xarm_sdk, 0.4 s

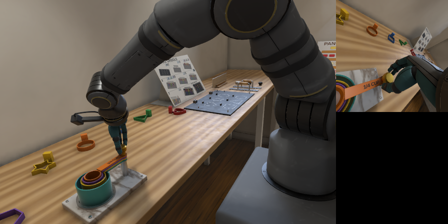R 490 117 970, -1 0 -100, 60 -80 -1, 33, tips 12 16 104, 20 62 106, 5 62 105. Base. Camera 48 472 1254, 57 -76 -33, -81 -58 -7
arm.set_servo_cartesian([490.4, 117.1, 970.4, -179.7, 0.2, 36.8])
arm.set_gripper_position(347)
arm.move_thumb(12.5, 16.5, 104.4)
arm.move_index(20.2, 61.9, 105.6)
arm.move_middle(5.5, 62.0, 105.3)
base.move(0.0, 0.0, 0.0)

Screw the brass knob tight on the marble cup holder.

arm.set_servo_cartesian([489.3, 118.0, 968.6, -179.5, 0.0, 84.6])
arm.set_gripper_position(349)
arm.move_thumb(12.5, 16.0, 104.5)
arm.move_index(19.7, 61.8, 105.6)
arm.move_middle(5.5, 61.8, 105.2)
base.move(-0.1, 0.0, 0.0)
